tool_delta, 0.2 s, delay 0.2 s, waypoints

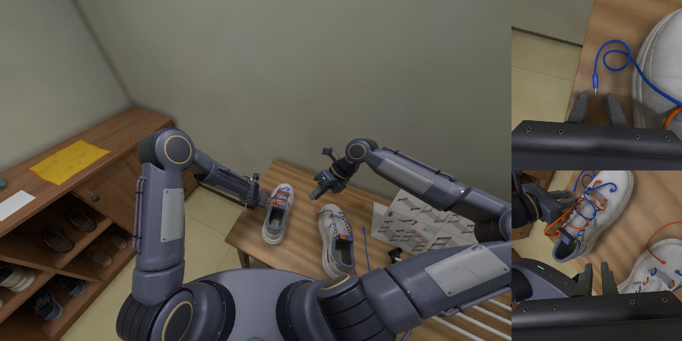R 215 534 341, -40 91 -11, 84 41 35, 13. L 0 719 421, 11 94 34, 95 0 -31, 28. Base. Head 0 49. Camera 1538, 0 75 66, 100 0 0

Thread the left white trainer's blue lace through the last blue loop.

R489501496499503471500 L519500495501477500500 B500500500 E500500
